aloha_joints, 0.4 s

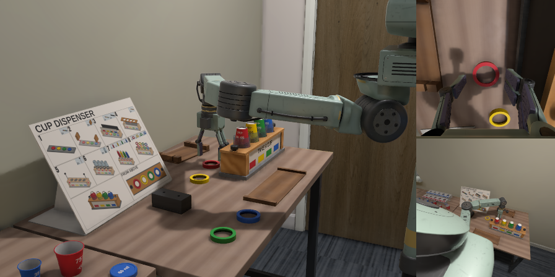R joints -29 97 92 89 83 88 36, 769 -151 46, 0 0 -100, -100 9 0, 78. Torso joints 617. Base. Camera 125 1189 507, 42 -87 -26, -90 -44 -1
[-0.504, 1.698, 1.609, 1.546, 1.443, 1.533, 0.624, 0.65, 0.617, 0.000, 0.000, 0.000]

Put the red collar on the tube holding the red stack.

[-0.507, 1.666, 1.638, 1.551, 1.470, 1.501, 0.624, 0.65, 0.617, 0.000, 0.000, 0.000]
